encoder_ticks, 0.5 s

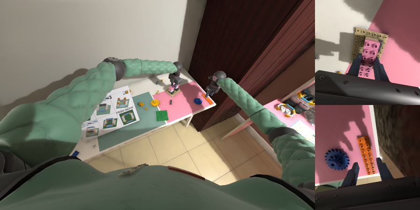R joints 36 40 -45 79 -129 87 -6, 820 -390 53, 0 0 -100, 51 -86 0, 45. L joints 72 7 -103 56 -98 67 9, 894 -79 63, 0 0 -100, -70 -71 0, 30. Torso joints 860. Base. Head 5 55. Camera 133 2 848, 56 5 -82, 9 -100 0
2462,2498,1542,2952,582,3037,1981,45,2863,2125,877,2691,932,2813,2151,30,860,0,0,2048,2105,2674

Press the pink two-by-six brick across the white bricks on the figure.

2461,2502,1543,2961,582,3039,1985,45,2866,2131,876,2704,929,2813,2159,45,859,0,0,2048,2105,2674
